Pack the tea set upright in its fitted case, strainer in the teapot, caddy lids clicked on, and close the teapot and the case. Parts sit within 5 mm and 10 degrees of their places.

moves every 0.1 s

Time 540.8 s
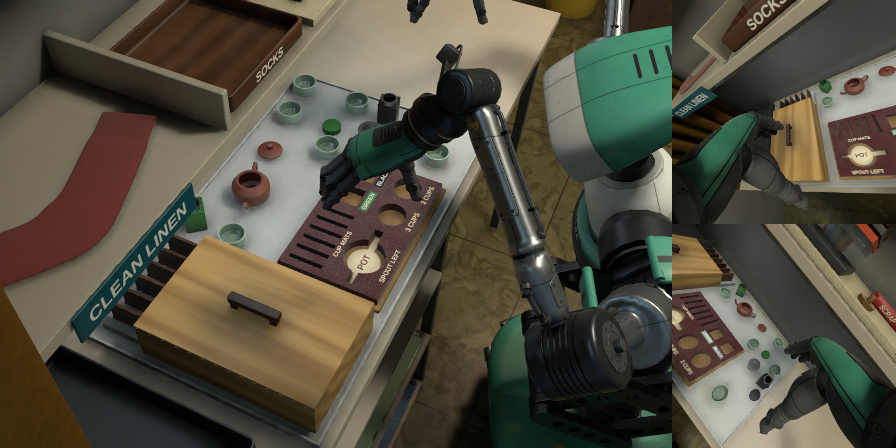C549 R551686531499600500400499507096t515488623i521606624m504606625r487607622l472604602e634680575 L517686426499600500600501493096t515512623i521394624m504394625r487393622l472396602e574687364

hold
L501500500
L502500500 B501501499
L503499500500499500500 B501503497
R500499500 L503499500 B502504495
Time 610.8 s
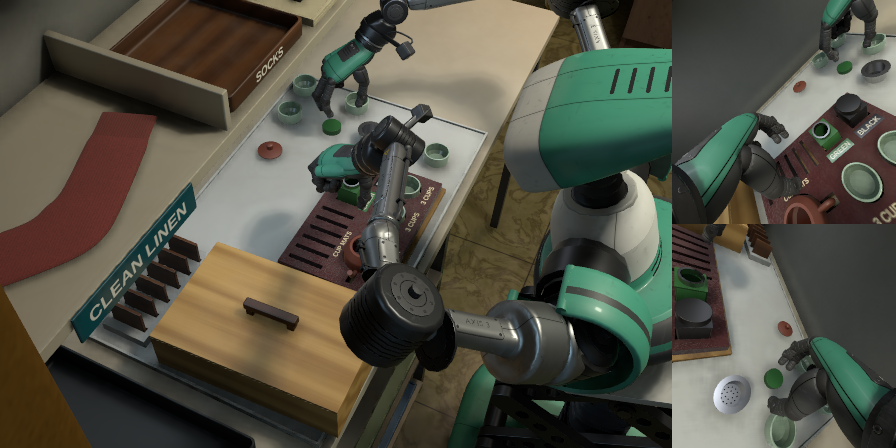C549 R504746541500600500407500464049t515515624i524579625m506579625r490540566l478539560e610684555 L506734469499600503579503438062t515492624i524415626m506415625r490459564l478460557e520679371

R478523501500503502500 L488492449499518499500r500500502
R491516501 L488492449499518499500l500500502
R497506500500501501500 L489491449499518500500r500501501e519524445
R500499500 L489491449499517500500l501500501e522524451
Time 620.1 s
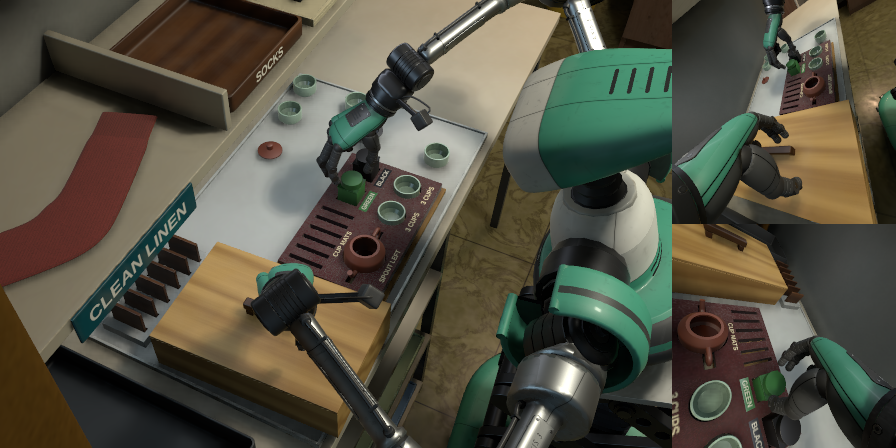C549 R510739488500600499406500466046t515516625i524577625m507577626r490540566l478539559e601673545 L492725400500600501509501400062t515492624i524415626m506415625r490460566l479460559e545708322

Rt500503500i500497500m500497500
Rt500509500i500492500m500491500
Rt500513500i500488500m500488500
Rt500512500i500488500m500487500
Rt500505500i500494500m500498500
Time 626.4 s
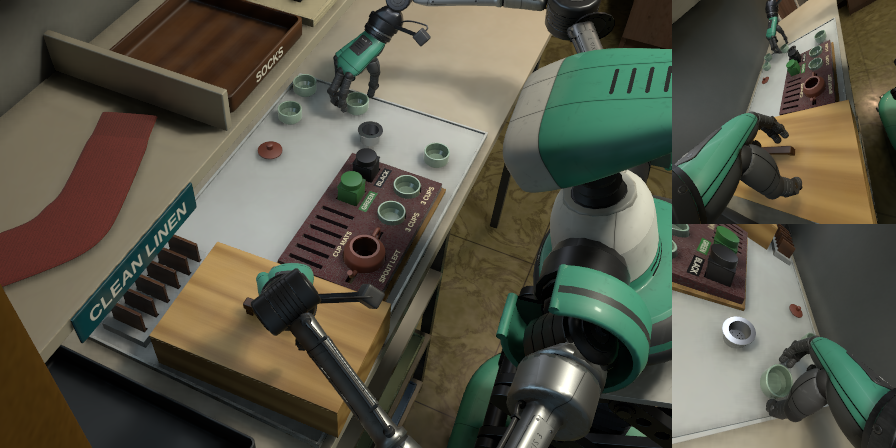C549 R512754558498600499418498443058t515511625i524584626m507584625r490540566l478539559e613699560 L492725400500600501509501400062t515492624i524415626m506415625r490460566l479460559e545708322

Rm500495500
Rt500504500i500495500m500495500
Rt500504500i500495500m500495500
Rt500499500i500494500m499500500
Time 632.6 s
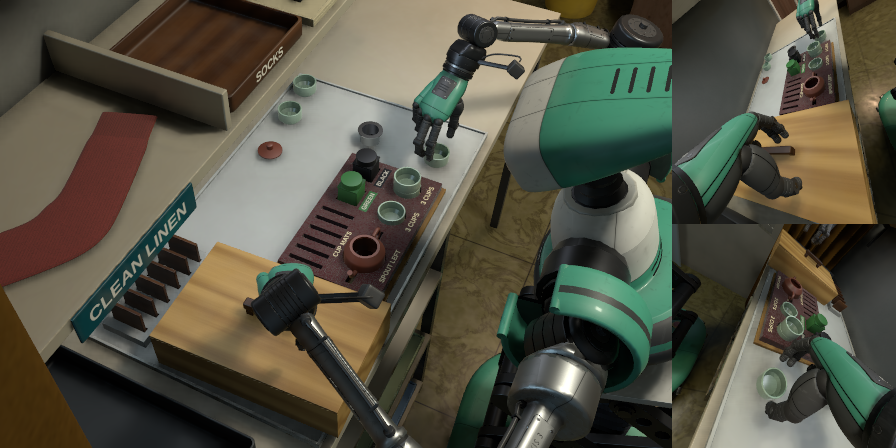C549 R552750519499600499435498424063t515508624i524587625m507587625r490540566l478539560e645720558 L492725400500600501509501400062t515492624i524415626m506415625r490460566l479460559e545708322

R500515500t500502500i500499500m500499500r500499500l501500500
R501510500t500499500i500498500m500499500r500500501
Rr500500501l500500501
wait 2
Rt500505500i500495500m500495500
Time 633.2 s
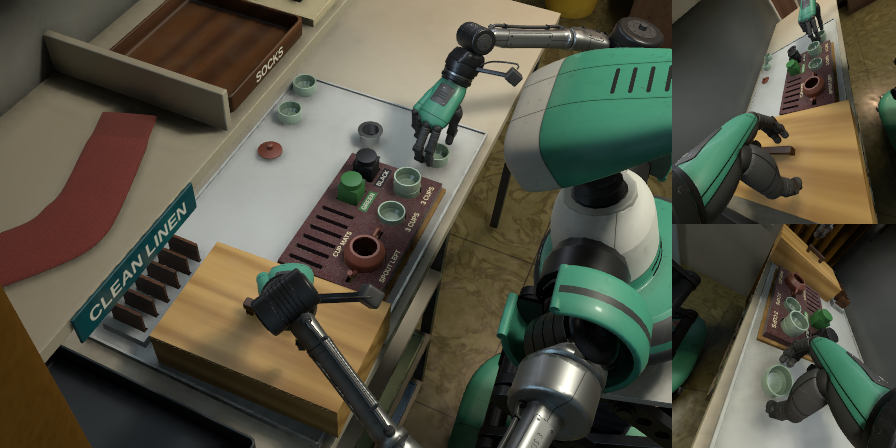C549 R552753519500600498434498425061t515509624i524585625m506585625r490540566l478539560e646721557 L492725400500600501509501400062t515492624i524415626m506415625r490460566l479460559e545708322

hold
Rt500505500i500495500m500495500
Rt500504500i500495500m500495500
Rt500504500i500495500m500495500
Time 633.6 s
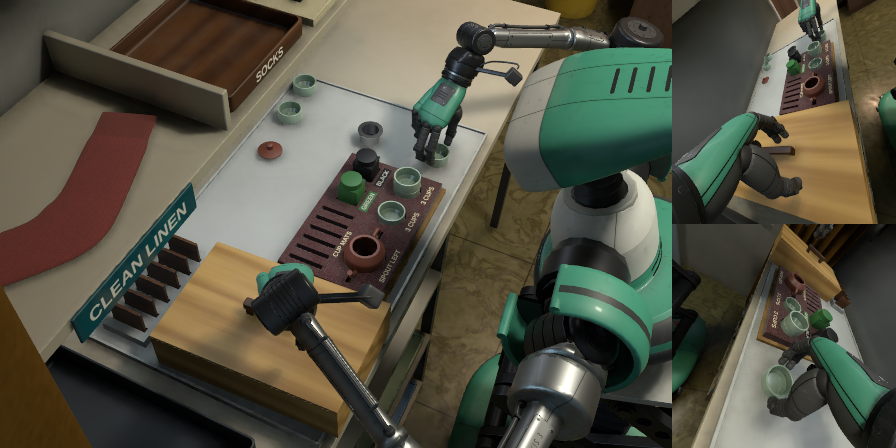C549 R552753519500600498434498425049t515515624i523578626m506579625r490540566l478539560e646721557 L492725400500600501509501400062t515492624i524415626m506415625r490460566l479460559e545708322

Rt500504500i500495500m500495500
Rt500499500i500500499m500495500
Rt500504500i500498500m500499500
Rt500510499i500496500m500497499r500500498l501500498
Rt501516498i499493499m500495498r500500497
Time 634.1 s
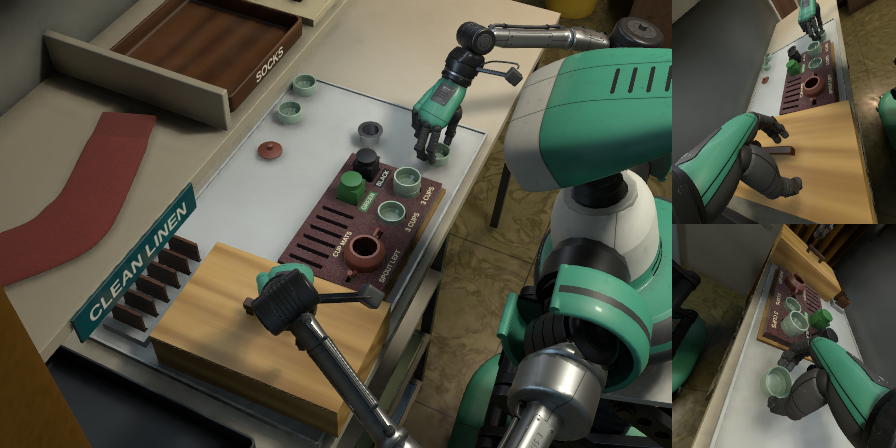C549 R552753519500600498434498425045t515516624i524576626m506576626r490540565l479539559e646721557 L492725400500600501509501400062t515492624i524415626m506415625r490460566l479460559e545708322

R499494499m500494498r500500497l501500497
R498483497t501516498i499491499m500492498r500500497
R494473491r500500497l501500497
R488469482r500500497
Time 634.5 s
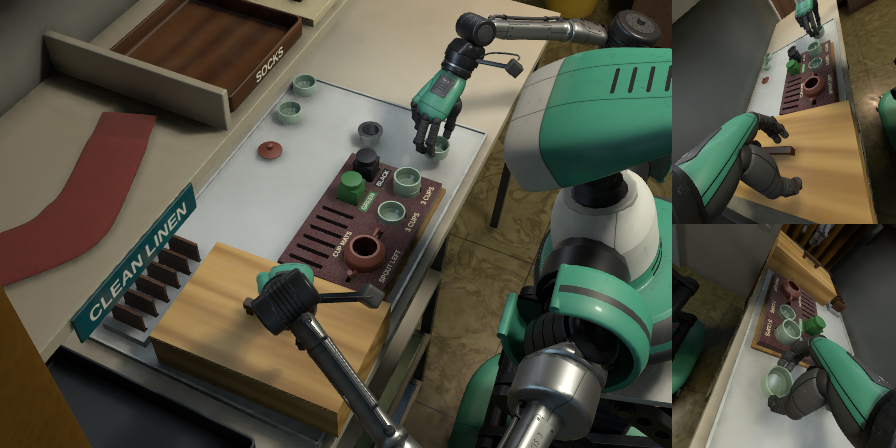C549 R551746517500600498434498425044t515516625i524575626m506575625r490540561l479539555e644718558 L492725400500600501509501400062t515492624i524415626m506415625r490460566l479460559e545708322

R482469474r500500497l500500498
R479471469501500500500r500500497l500500498e470460505
R477476466e467462502
R476483464t501516497r500501498l500501498e466464499
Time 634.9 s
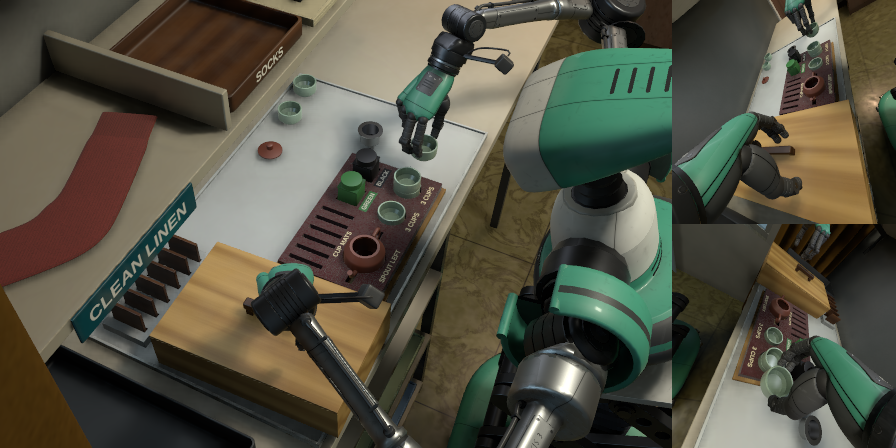C549 R542735503500600499435500424044t515516625i524575626m507575625r491540558l479539553e632702560 L492725400500600501509501400062t515492624i524415626m506415625r490460566l479460559e545708322

R478493467e470468496
R483504474e476479496
R490508484r499501499l500501499
R495505494
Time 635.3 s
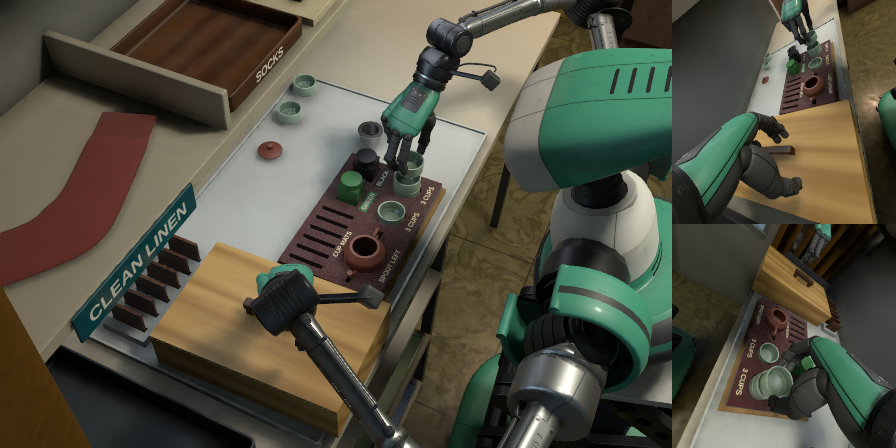C549 R536736494500600499435500424044t515517624i524575626m507575625r490541557l479541551e621692558 L492725400500600501509501400062t515492624i524415626m506415625r490460566l479460559e545708322

hold
Rr500502499l500501500
R501500500
R500501500499499500500
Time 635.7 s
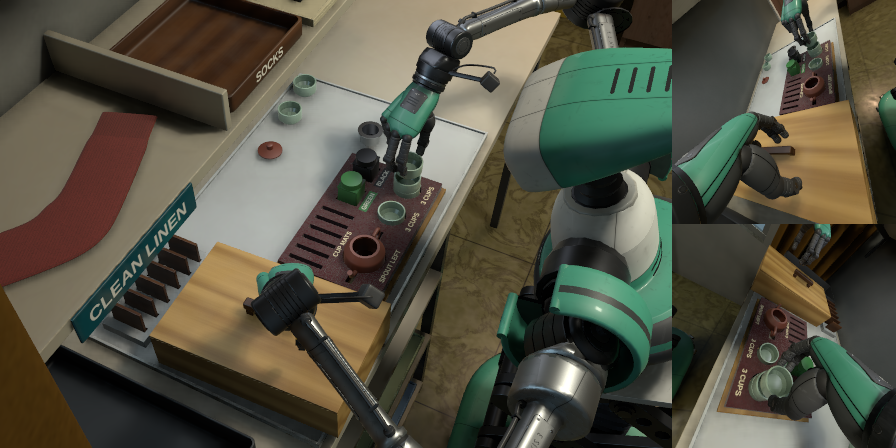C549 R536736494500600499435499424044t515517624i524575626m507575625r490543556l478542551e621692558 L492725400500600501509501400062t515492624i524415626m506415625r490460566l479460559e545708322

R499502499497499498500
R499504500496499497500
R500507500
R500508500
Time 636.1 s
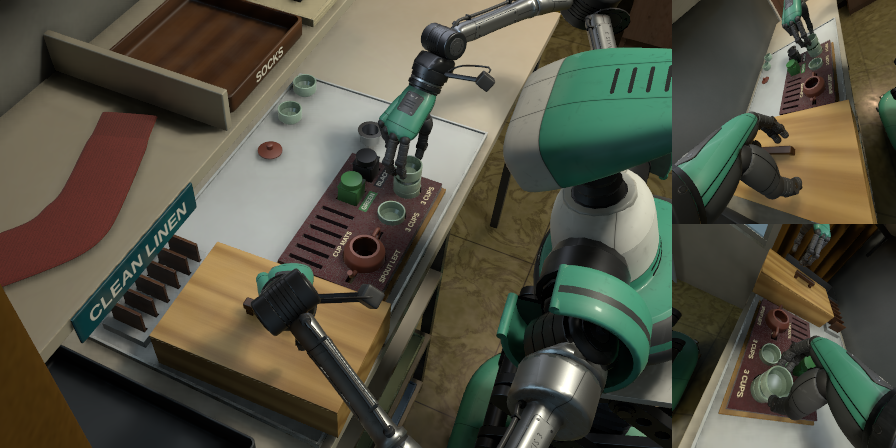C549 R536739493503600495436498424044t515517624i524575626m507575625r490543556l478542551e620693559 L492725400500600501509501400062t515492624i524415626m506415625r490460566l479460559e545708322

R500507500
R500504500
R500502500
hold
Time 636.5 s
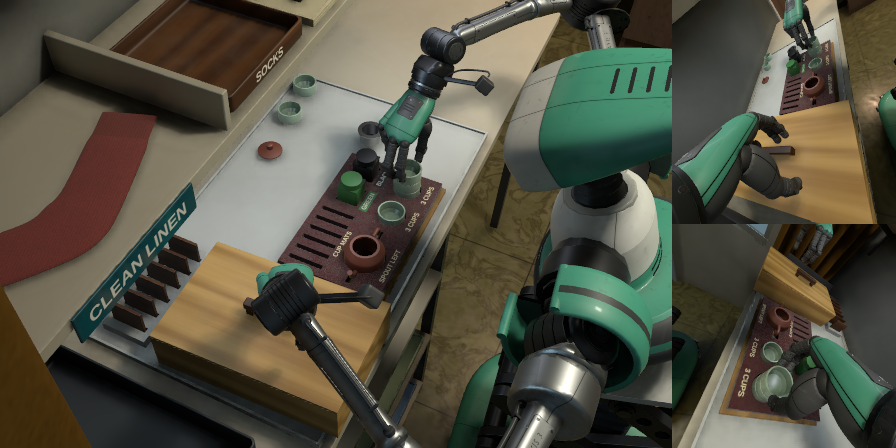C549 R536740493503600495435498424044t515517624i524575626m507575625r490543556l478542551e620693559 L492725400500600501509501400062t515492624i524415626m506415625r490460566l479460559e545708322

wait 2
R501500500t501508499i500496499m500496499
R501501500t499500500i500499500m500499500
Rt500499500i500501500m500501500
R500500500t500499500i500502500m500502500
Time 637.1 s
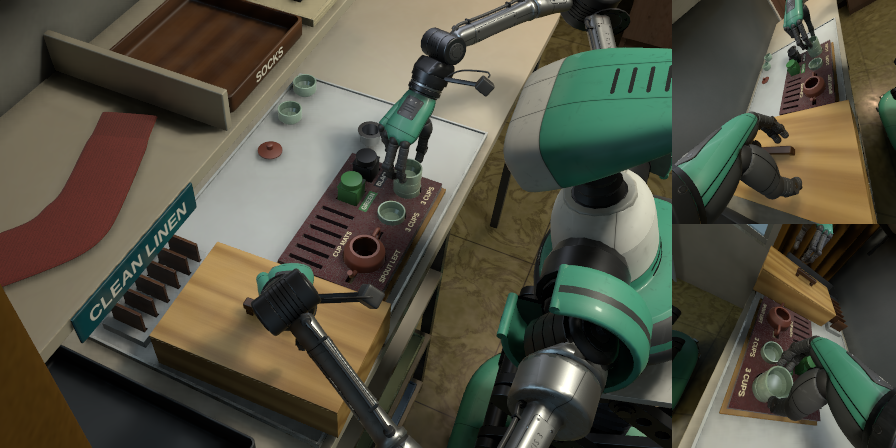C549 R536740493503600495435498424047t515514625i524576626m507576625r490543556l478542551e620693559 L492725400500600501509501400062t515492624i524415626m506415625r490460566l479460559e545708322

R500499500t500499500i500503500m500503500
R500497500500501500500t500498500i500503500m500503500
R498488504t500493500i500508500m500508500r500499504l501498502
R494480510500503500500t500491500i500510500m500510500l500499502
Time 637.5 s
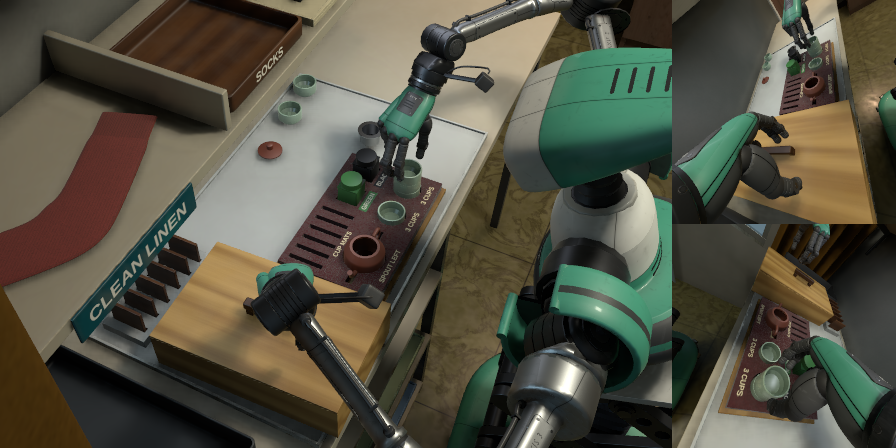C549 R535737495503600495435498424058t515510625i524583626m507583625r490542558l478541552e621693559 L492725400500600501509501400062t515492624i524415626m506415625r490460566l479460559e545708322

R486484523501507500500t500493500r500498507l500498505
R478495536501510500500r500500504l500500504
R474502544501512500500t500499500r500501503l500499502
R473504545501513501500r500500502l500500502
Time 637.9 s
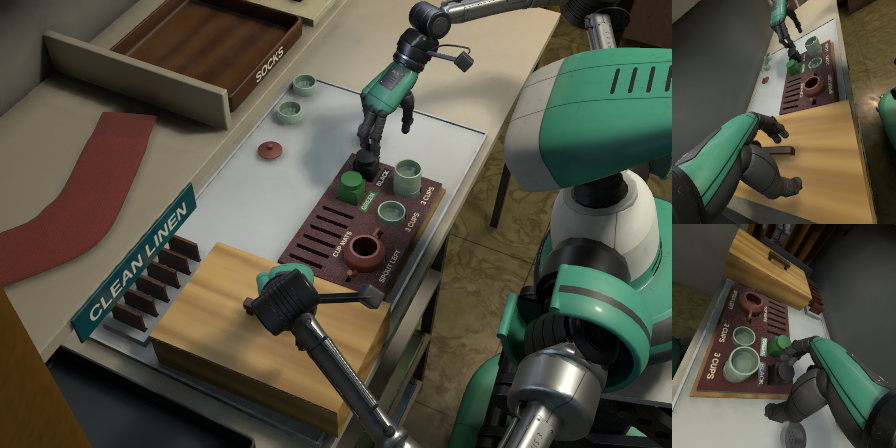C549 R526735509502600495424499435068t515505625i524588626m507588625r490542563l478540556e620692558 L492725400500600501509501400062t515492624i524415626m506415625r490460566l479460559e545708322

R473505545501513501500
R473505545501513501500
R472505545501513501500r500499501l501500502
R472505545502513501500
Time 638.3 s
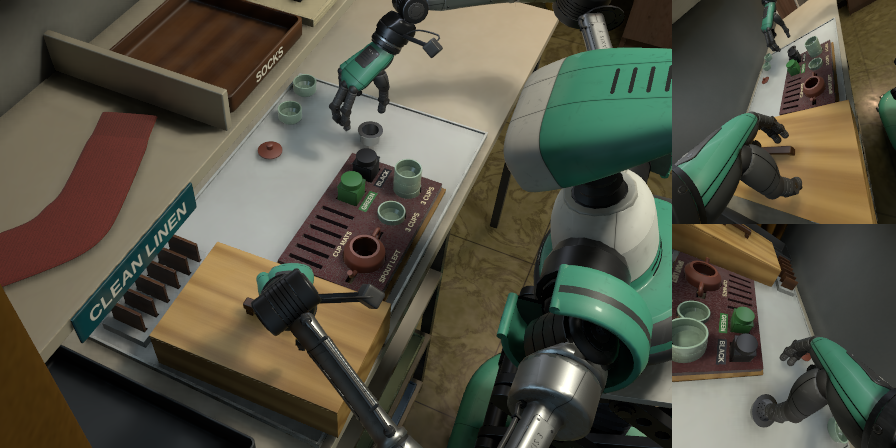C549 R514737527500600496413498450068t515505625i524588626m507588625r490541565l478540559e616692558 L492725400500600501509501400062t515492624i524415626m506415625r490460566l479460559e545708322

R473505545502513501500r500499501
R473504545502513501500l500499501
R473504545502513501500
R473505545502513501500
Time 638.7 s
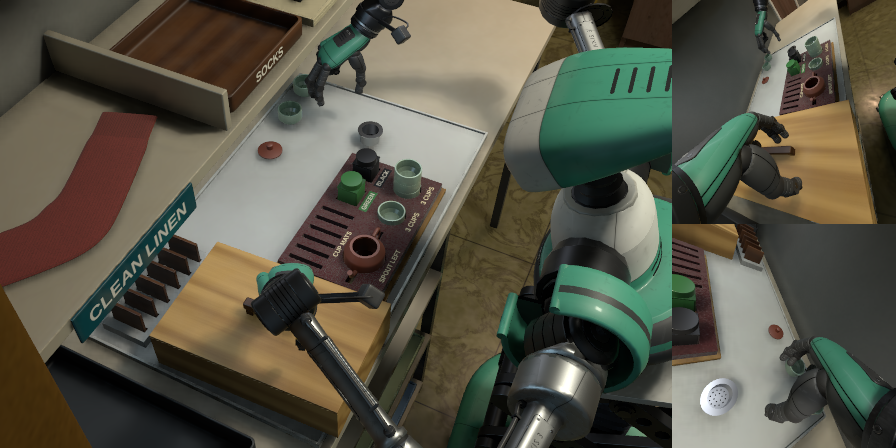C549 R502739546499600498406499467068t515505625i524588626m507588625r490540566l478539560e609690557 L492725400500600501509501400062t515492624i524415626m506415625r490460566l479460559e545708322

R473505544502513501500
R473505544501513501500
R473505544501513501500
R475507542502512501500
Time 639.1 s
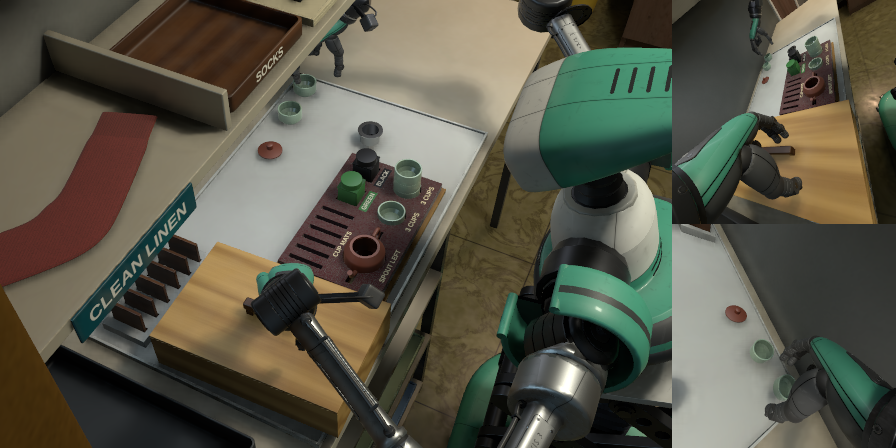C549 R490742564498600499401498484068t515505625i524588626m507588625r490540566l478539560e598691554 L492725400500600501509501400062t515492624i524415626m506415625r490460566l479460559e545708322

R480513532502510501500
R487517521501507501500
R493512510
R498504504
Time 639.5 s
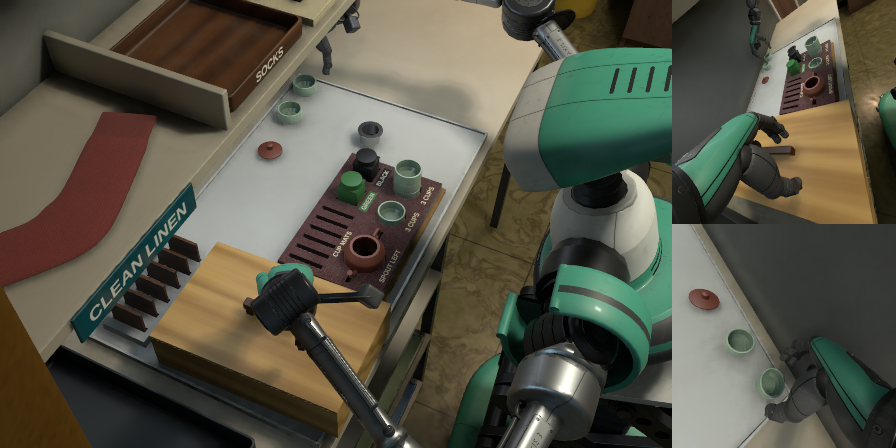C549 R485747572498600500400498492068t515505625i524588626m507588625r490540566l478539560e590694552 L492725400500600501509501400062t515492624i524415626m506415625r490460566l479460559e545708322

R500500500501500500500
hold
R500501499t500502500i500499500m500497500
R499506499501501500500t500501500i499500500m500499500
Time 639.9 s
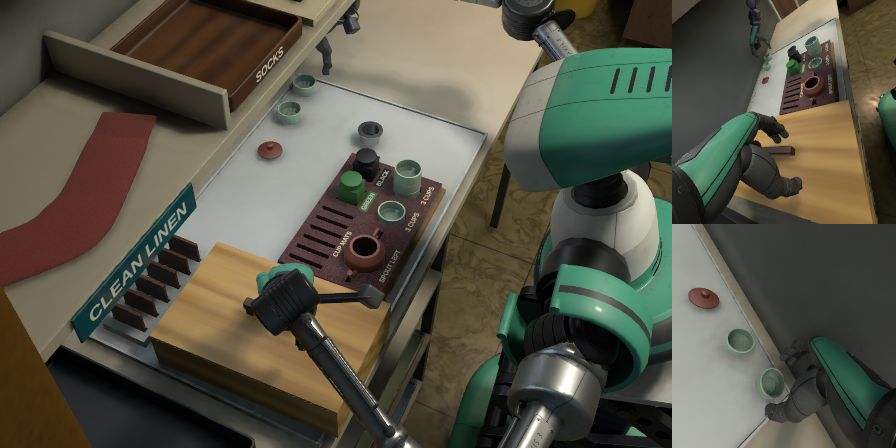C549 R485748572498600501400498492067t515506625i524588626m507587625r490540566l478539560e590694552 L492725400500600501509501400062t515492624i524415626m506415625r490460566l479460559e545708322

R498511499t500506500i499498500m500497500r500500499l501501498
R498514499501501499500t500503500i500497500r500500501l501500500
R499513499t500504500i500499500m500497500r500501500l500500499
R500508500t500499500m500499500r500500501l500500501
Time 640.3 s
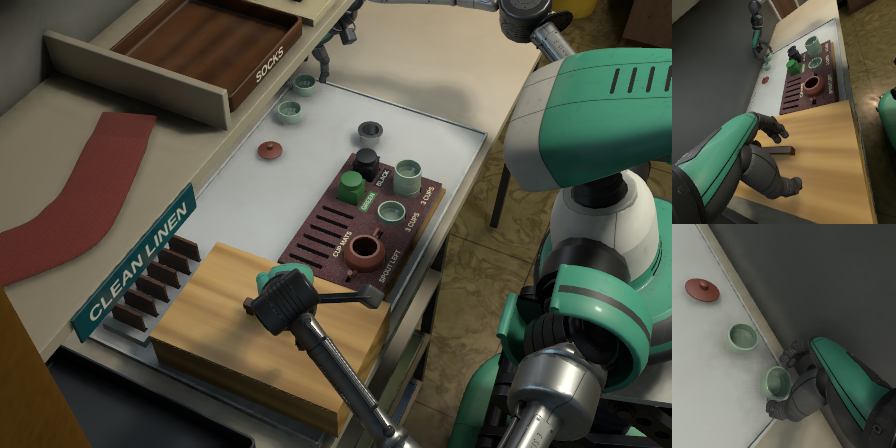C549 R484753571499600502400499494061t515510625i524586626m507584625r490540566l479539559e589696552 L492725400500600501509501400062t515492624i524415626m506415625r490460566l479460559e545708322

Rt500502500i500499500m500499500
Rt500499500m500501500
hold
Rt500502500i500499500m500497500
Rt500504500i500496500m500495500
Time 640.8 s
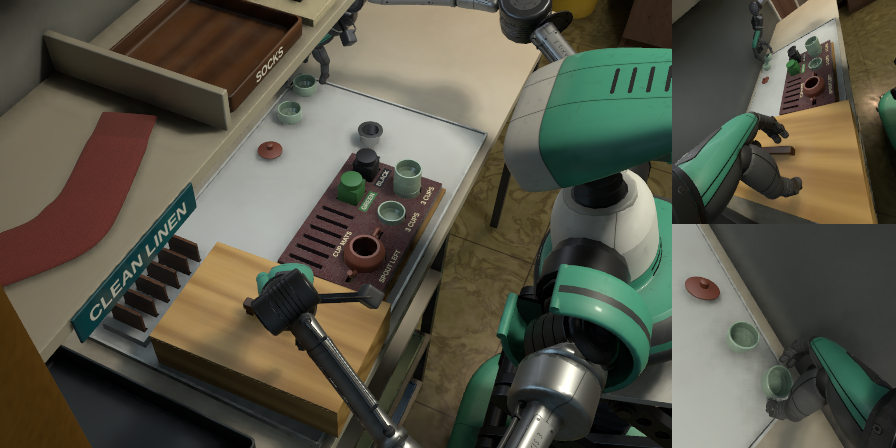C549 R484753571499600502400499494059t515510625i524585626m507583626r490540566l479539560e589696552 L492725400500600501509501400062t515492624i524415626m506415625r490460566l479460559e545708322

Rm500495500
Rt500504500i500496500m500495500
Rt500504500i500496500m500495500
Rt500504500i500495500m500495500
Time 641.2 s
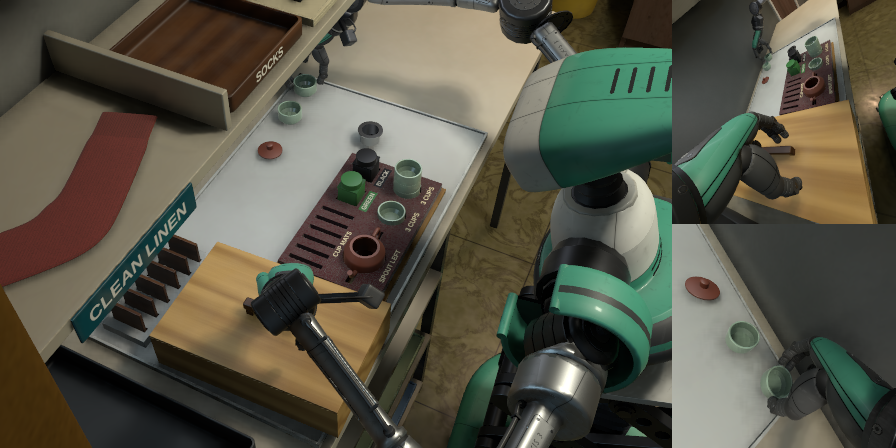C549 R484753571499600502400499494048t515515625i524579626m506577626r490540566l479539560e589696552 L492725400500600501509501400062t515492624i524415626m506415625r490460566l479460559e545708322

Rt500504500i500495500m500495500
Rt500499500i500494500m500500499
Ri500494500
Rt500504499i500498499m500497499
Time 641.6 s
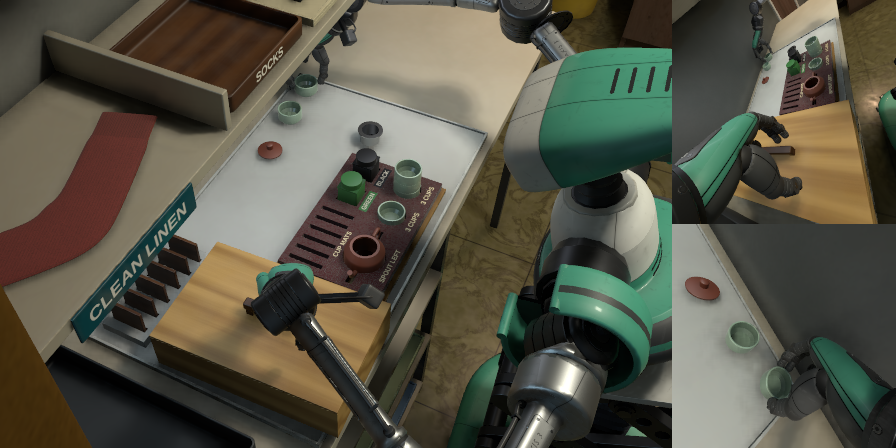C549 R484753571499600502400499494047t515513625i524574626m506576625r490540566l479539560e589696552 L492725400500600501509501400062t515492624i524415626m506415625r490460566l479460559e545708322

Rt501511498i500498499m500494499r500501498l500500498
Rt501517498i499495499m500492499r500500497
R501497499t501516498i499493499l501500497
R502487495i499492499m500492498r500500497
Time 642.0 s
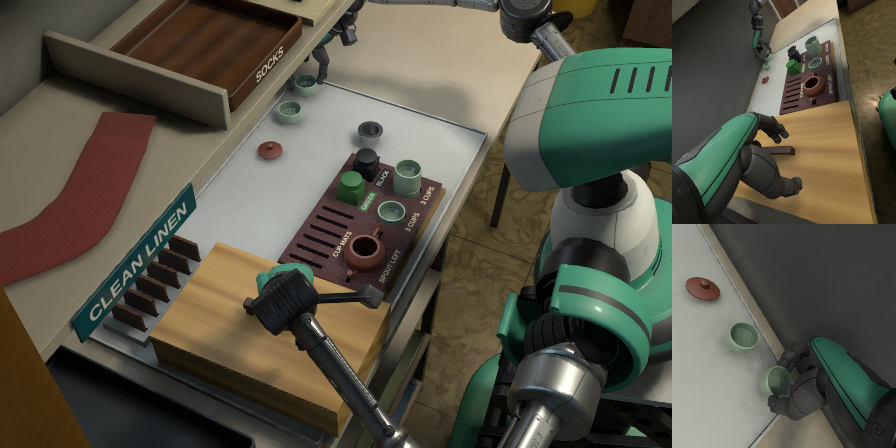C549 R485753571499600502400499494044t515516624i524575625m507575625r490540564l479539557e589696552 L492725400500600501509501400062t515492624i524415626m506415625r490460566l479460559e545708322

R505477488500499500500r500500497l501501497
R511475474500498500500r500500497
R517481460500496500500r500500497l500500498
R520485453500496500500r500500497l500500498
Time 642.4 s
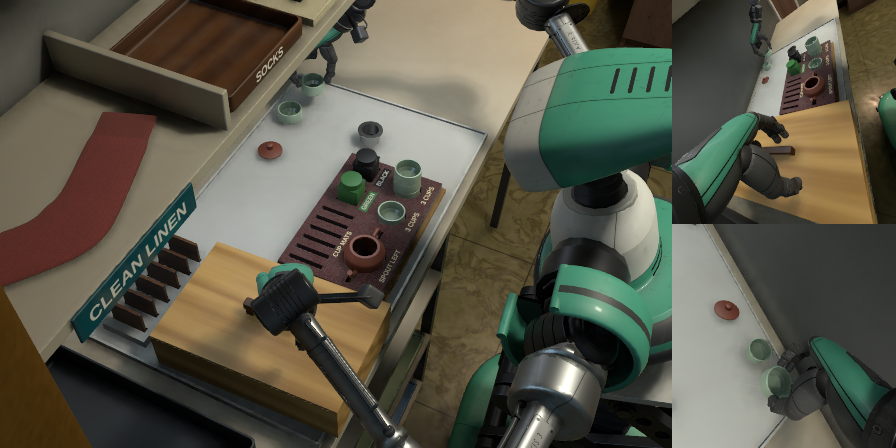C549 R490744559498600502401499490044t515516624i524575625m507575625r491540560l479540554e596690553 L492725400500600501509501400062t515492624i524415626m506415625r490460566l479460559e545708322

R521486451499496500500
R521487450499495500500r499501498l500501498
R521487450499495500500
R521487450499496499500
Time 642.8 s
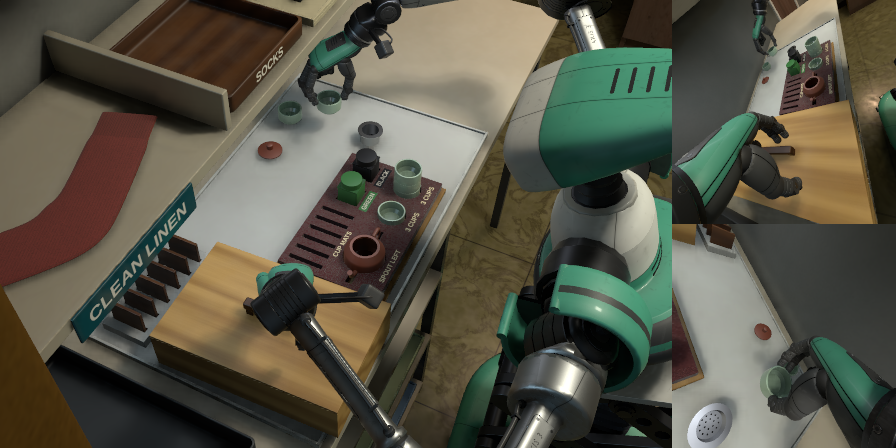C549 R499739539498600501401498484044t515516624i524575625m507575625r490541558l479541552e606684554 L492725400500600501509501400062t515492624i524415626m506415625r490460566l479460559e545708322

R521487450499496499500r500501499l500501499
R521487450499496499500
R521487450499496500500
R521488450500495500500i499493499r500501499e509492497
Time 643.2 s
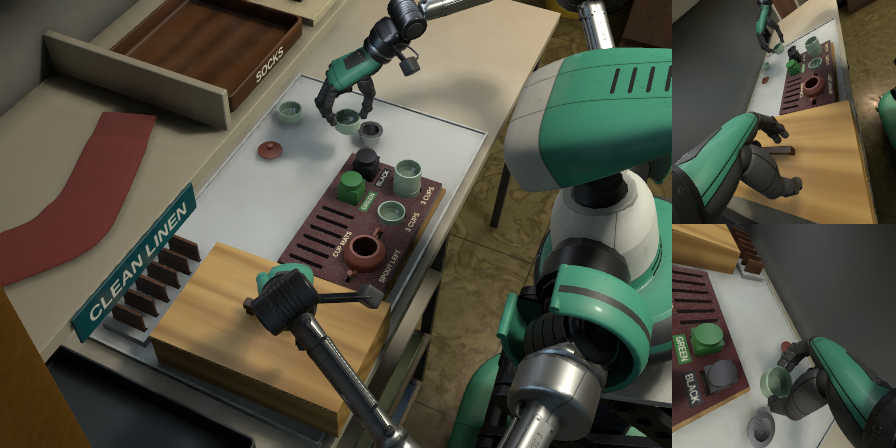C549 R509734518498600501402498478044t515516624i524575625m507575625r490542557l478542551e612680552 L492725400500600501509501400062t515492624i524415626m506415625r490460566l479460559e545708322

R522489450500495499500
R522492450499496499500
R522495449499496499500
R522496449499496500500
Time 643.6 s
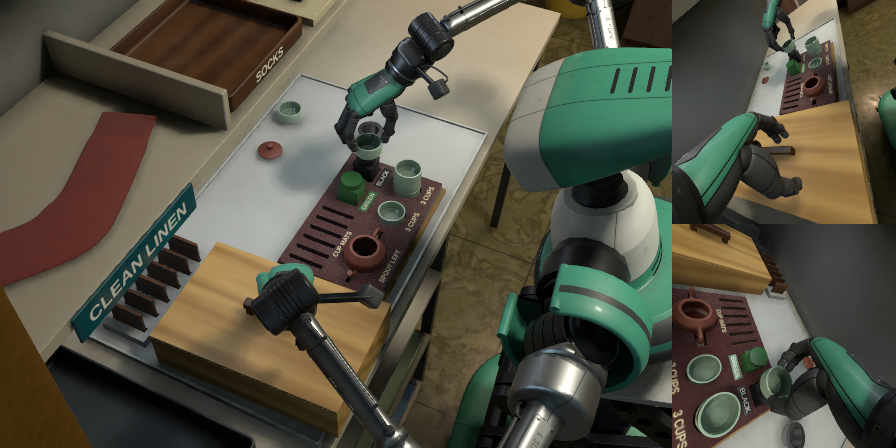C549 R519731498499600501404499472044t515516624i524575626m507575625r490542556l478542551e614675550 L492725400500600501509501400062t515492624i524415626m506415625r490460566l479460559e545708322

R521498450500496500500
R520506452500496500500
R518516457
R513524469499498499500
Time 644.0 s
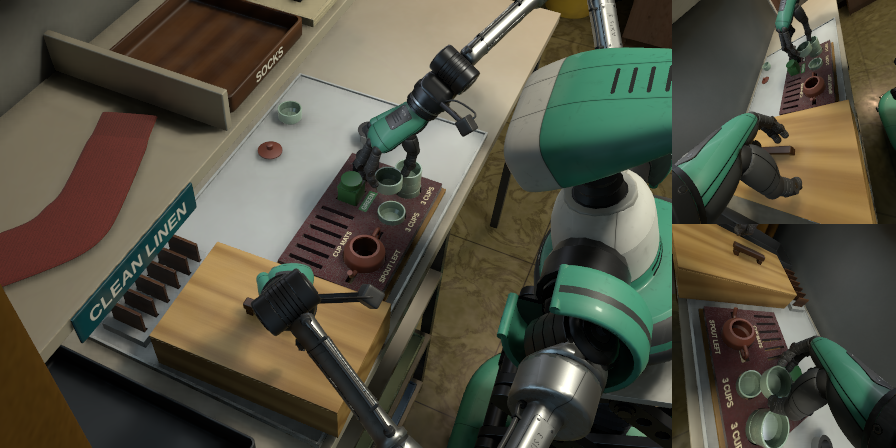C549 R527735479499600501405499468044t515516624i524575626m507575625r490542556l478542551e612668544 L492725400500600501509501400062t515492624i524415626m506415625r490460566l479460559e545708322

R508526481e487499497
R504518492499499500500e491505502
hold
hold
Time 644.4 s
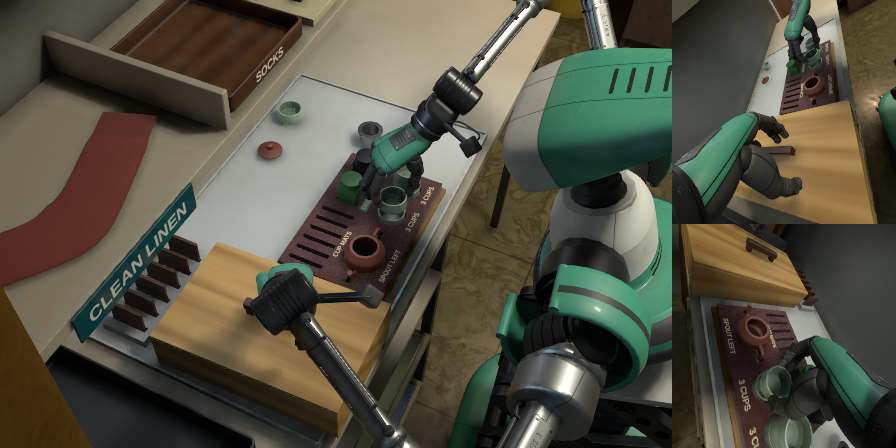C549 R529741476499600500406500467044t515516624i524575626m507575625r490542556l478542551e608668544 L492725400500600501509501400062t515492624i524415626m506415625r490460566l479460559e545708322

R501499499
hold
R500500500
hold
hold
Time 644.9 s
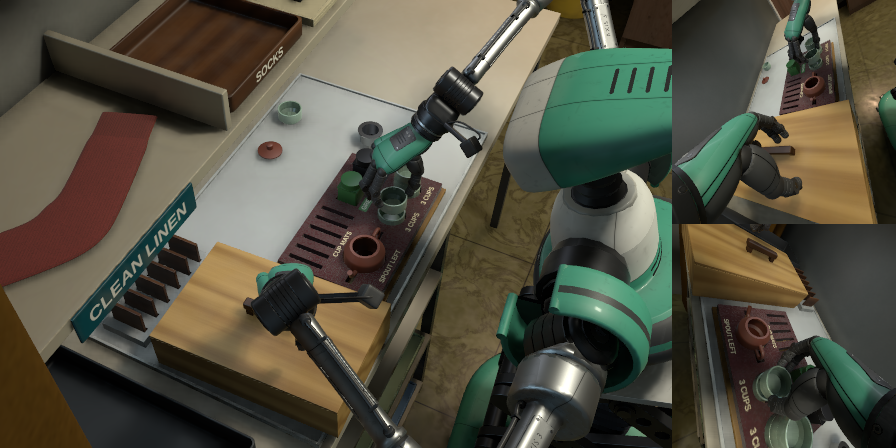C549 R529741476499600500406499467044t515516624i524575626m507575625r490542556l478542551e608668544 L492725400500600501509501400062t515492624i524415626m506415625r490460566l479460559e545708322

R500501500501499501500e498502501
R499504499503499501500e495502501
R499507499e493504502
R500509500e494506503
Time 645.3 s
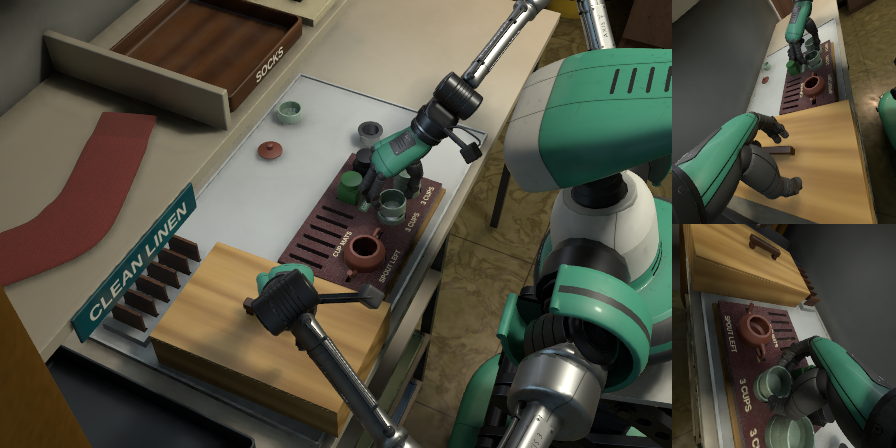C549 R528743476499600503406500466044t515516624i524575626m507575625r490542556l478542551e607669544 L492725400500600501509501400062t515492624i524415626m506415625r490460566l479460559e545708322

R500507501e496505503
R500506500500500501500e497503502
hold
hold
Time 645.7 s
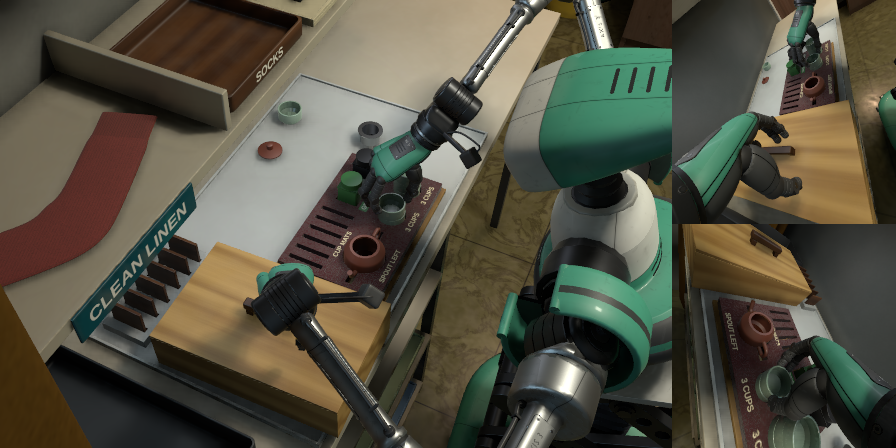C549 R528745476498600503406499466044t515516624i524575626m507575625r490542556l478542551e605670545 L492725400500600501509501400062t515492624i524415626m506415625r490460566l479460559e545708322

hold
R501501500t500511498i499495499m500493498r500501500
Rt500504500i500498500m500498500
Rt500499500i500501500m500501500r500499500
Rt500499500i500502500m500502500r500499500
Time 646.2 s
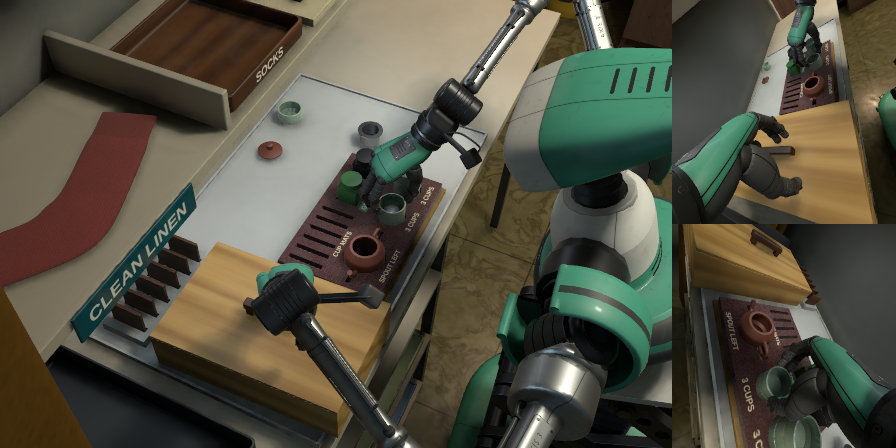C549 R528746476498600503406499466047t515514624i524576626m507576625r490542556l478542551e605670545 L492725400500600501509501400062t515492624i524415626m506415625r490460566l479460559e545708322

R500499501t500499500i500502500m500502500
R499496501t500498500i500502500m500502500
R496485503t500495500i500506500m500506500r500500501l500499501
R491475507500501500500t500490500i500511500m500511500r500498503l500498504
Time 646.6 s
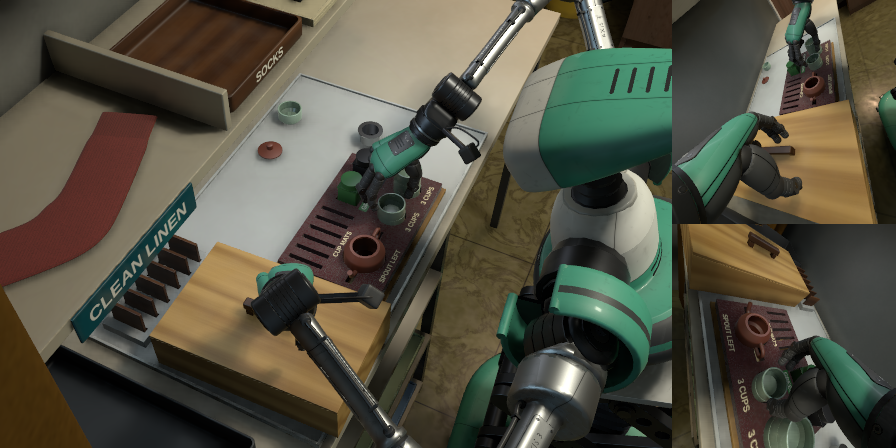C549 R527742477498600503406499466055t515511624i524581626m507581625r490542557l478541552e606670545 L492725400500600501509501400062t515492624i524415626m506415625r490460566l479460559e545708322

R477475516500503500500t500493500r500499506l500499503
R464483527499504499500r500499504l501498503
R456493534499504499500r500500503l501499504
R456499538499505500500r500500502
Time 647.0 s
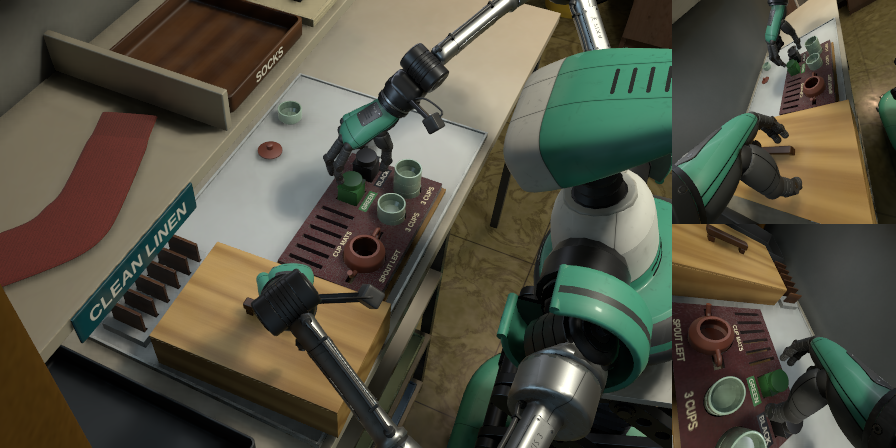C549 R512736488499600502404500471068t515505624i524588626m507588625r490540562l479539557e603671545 L492725400500600501509501400062t515492624i524415626m506415625r490460566l479460559e545708322

R461502542500505500500r500500502l500501503
R467502547500505501500r500500502l500500502
R472503550500505501500r500500502
R475505552500506501500r500500502
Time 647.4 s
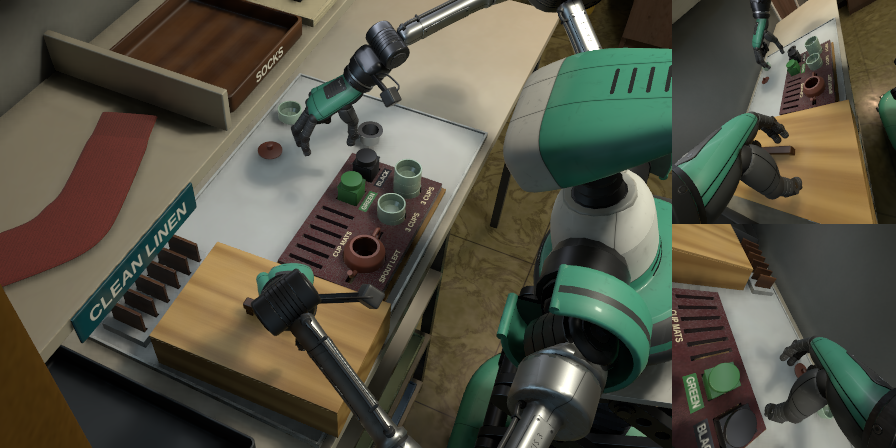C549 R498737507499600501402499478068t515505624i524588626m507588625r490540565l479539559e599676547 L492725400500600501509501400062t515492624i524415626m506415625r490460566l479460559e545708322

R477506553500506500500
R478506553500505500500
R478506553500505500500
R478506552500505501500
